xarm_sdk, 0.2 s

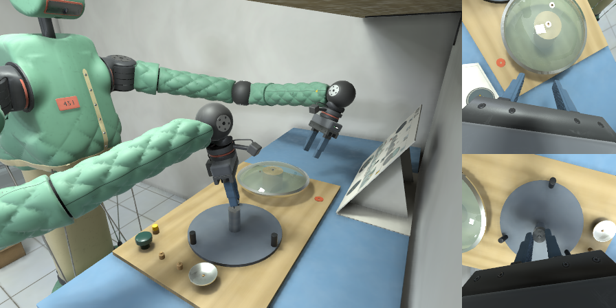R 798 -17 938, 19 8 -98, 41 -91 0, 25. L 885 358 950, -29 -31 -91, -73 69 0, 57. Base. Camera 1123 -537 1325, -49 78 -39, 85 53 -3
right.set_servo_cartesian([797.8, -16.9, 938.2, 179.9, -11.7, 24.2])
right.set_gripper_position(191)
left.set_servo_cartesian([885.2, 358.3, 949.6, -179.9, -25.1, -133.4])
left.set_gripper_position(440)
base.move(0.0, 0.0, 0.0)

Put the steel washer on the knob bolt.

right.set_servo_cartesian([797.5, -17.5, 927.7, 180.0, -11.7, 24.2])
right.set_gripper_position(1)
left.set_servo_cartesian([885.1, 358.1, 949.7, -180.0, -25.1, -133.4])
